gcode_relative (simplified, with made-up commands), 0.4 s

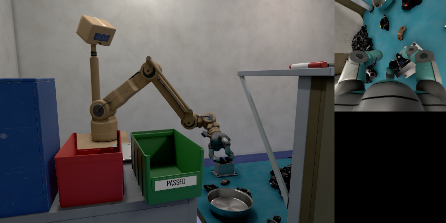R 569 -457 91, 1 -82 -57, -3 57 -82, 48, tips 0 -29 117, 33 19 120, -32 19 119. Camera 79 -1379 453, 23 96 -15, 97 -23 -1

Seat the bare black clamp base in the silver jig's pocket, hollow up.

G91 G1 X-0.1 Y0.1 Z5.5 A0.0 B0.0 C0.0 S63.3
M100 (thumb) 0.0 -4.1 0.3
M100 (index) 5.7 2.4 0.7
M100 (middle) -5.8 3.0 1.0
